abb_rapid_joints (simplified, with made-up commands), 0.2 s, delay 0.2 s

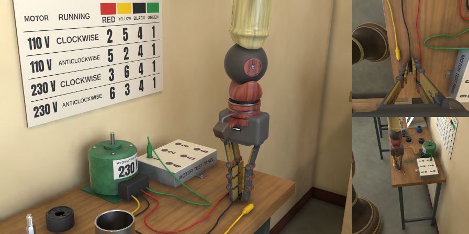R joints -16 57 6 113 -44 4 136, 496 117 24, 2 -5 -100, 97 23 1, 10. Torso joints 397. Base. Camera 6 703 419, 74 -61 -29, -63 -77 0
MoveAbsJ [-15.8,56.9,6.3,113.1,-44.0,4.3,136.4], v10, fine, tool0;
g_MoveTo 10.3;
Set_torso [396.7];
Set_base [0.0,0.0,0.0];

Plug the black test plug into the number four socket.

MoveAbsJ [-10.3,62.3,-9.5,125.3,-59.7,-6.7,151.6], v400, fine, tool0;
g_MoveTo 0.4;
Set_torso [404.6];
